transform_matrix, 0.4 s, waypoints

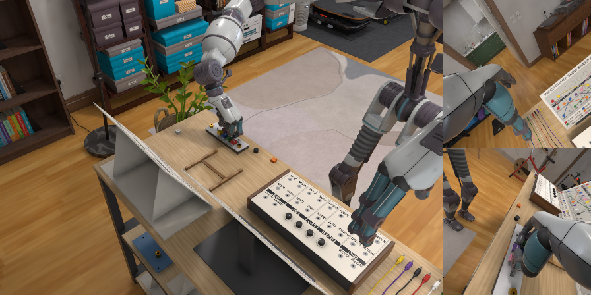R 594 -277 33, 1 -10 -100, -12 99 -10, 5, tips 24 40 132, 27 75 135, 9 55 78. L 771 488 483, 0 0 -100, -100 0 0, 119, tips 22 14 152, 30 -130 154, 6 -130 154. Base. Camera 1186 668 936, -38 -65 -66, -86 52 -1
right matrix: -0.993 -0.116 0.009 0.594 -0.116 0.989 -0.097 -0.277 0.002 -0.097 -0.995 0.033; gripper: 0.005; thumb: 0.024 0.040 0.132; index: 0.027 0.075 0.135; middle: 0.009 0.055 0.078
left matrix: -0.001 -1.000 0.000 0.771 -1.000 0.001 -0.001 0.488 0.001 0.000 -1.000 0.483; gripper: 0.119; thumb: 0.022 0.014 0.152; index: 0.030 -0.130 0.154; middle: 0.006 -0.130 0.154
base: 0.000 0.000 0.000

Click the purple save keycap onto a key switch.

right matrix: -0.993 -0.115 0.010 0.597 -0.116 0.991 -0.069 -0.278 -0.002 -0.070 -0.998 0.041; gripper: 0.010; thumb: 0.024 0.035 0.134; index: 0.027 0.077 0.135
left matrix: -0.001 -1.000 0.000 0.771 -1.000 0.001 -0.001 0.487 0.001 0.000 -1.000 0.483
